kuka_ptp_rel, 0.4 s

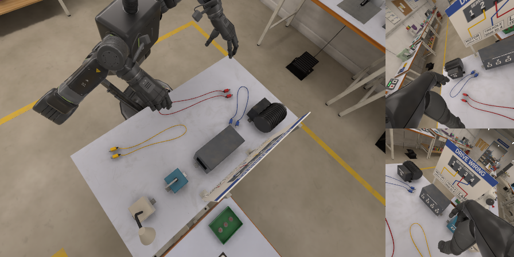R joints 150 74 -93 112 96 -96 46, 416 -340 358, 3 9 -100, 99 -10 2, 40, tips 15 8 124, 16 83 125, 6 43 74, -10 40 66, -22 39 59. L joints 134 19 -83 92 87 -96 73, 498 11 355, 0 0 -100, -100 0 0, 96, tips 15 12 123, 21 -106 124, 4 -106 125, -13 -107 122, -28 -104 102. Torso joints 173. Base. Camera 629 -593 928, -10 36 -93, 88 46 9

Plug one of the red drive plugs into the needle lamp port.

R: PTP_REL {A1 -8.63, A2 -6.64, A3 -3.07, A4 8.76, A5 -9.32, A6 11.05, A7 25.29}
R: GRIP(16.3)
R: SET_thumb({thumb_x -0.1, thumb_y 12.2, thumb_z 0.1})
R: SET_index({index_x 0.0, index_y -10.8, index_z 0.0})
L: PTP_REL {A1 0.02, A2 -0.06, A3 0.00, A4 -0.01, A5 0.01, A6 -0.02, A7 0.04}
